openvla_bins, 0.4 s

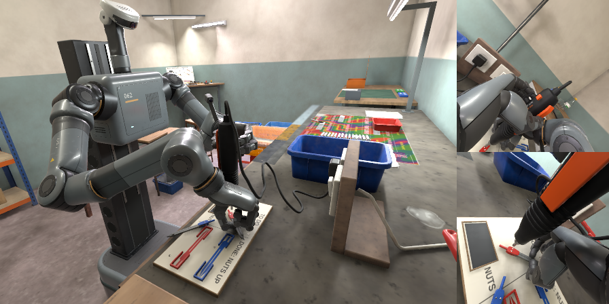R 24 175 527, 3 93 37, 99 -7 10, 0, tips 18 34 108, 24 53 110, 6 45 63, -13 39 58. L 0 -17 512, -30 41 -86, -95 -5 31, 37, tips 17 -20 124, 26 -73 125, 6 -73 124, -13 -38 59. Base. Camera 370, -5 -93 -37

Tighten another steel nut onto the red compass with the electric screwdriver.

128 128 128 128 128 128 1 128 128 128 128 128 128 128 128 128 128 128 128 132 133 130 124 125 132 59 128 128 128 128 128 128 128 128 128 128 128 128 128 128 128
